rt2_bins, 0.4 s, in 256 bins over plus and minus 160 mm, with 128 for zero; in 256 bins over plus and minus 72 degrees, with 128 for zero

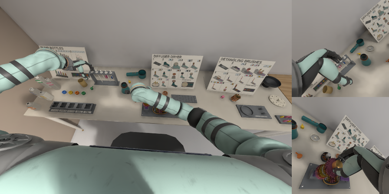R 399 24 228, 0 0 -100, 90 -44 0, 18, tips 12 23 104, 20 54 105, 5 54 105. L 471 381 337, -1 -19 -98, -99 11 -1, 61, tips 13 -3 105, 18 -76 105, 3 -76 105. Base. Camera 62 9 772, 52 3 -85, 7 -100 0

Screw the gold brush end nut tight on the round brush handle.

0 128 127 128 128 128 128 244 128 126 129 128 128 128 128 128 128 128 127 128 128 128 128 63 128 128 128 128 128 128 128 128 128 128 128 128
